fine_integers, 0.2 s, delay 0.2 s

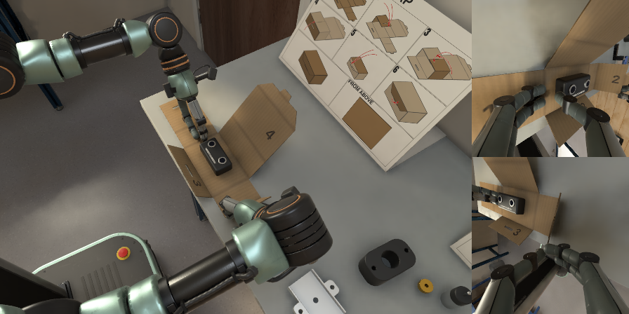R 449 -175 869, -11 49 -86, 32 -81 -50, 5, tips 0 -16 146, 12 -1 140, -12 14 146. L 483 72 825, 1 -61 -79, 0 -79 61, 13, tips 0 15 145, 12 -15 147, -12 -15 147. Base. Camera 340 -396 1500, 23 47 -85, 89 -46 -1
44881,-17498,86941,-25731,-4632,351,512,0,-1591,14567,1151,-123,13962,-1152,1386,14623,48285,7165,82464,24851,25,130,1285,0,1531,14546,1152,-1475,14694,-1152,-1454,14683,0,0,0

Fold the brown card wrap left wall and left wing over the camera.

47908,-19708,83536,-28679,-596,441,1450,0,-1491,14530,1151,1917,14875,-1152,1416,14634,48201,7201,81634,24860,41,22,2596,0,1519,14547,1152,-2675,15004,-1152,-2742,15014,1,-16,1
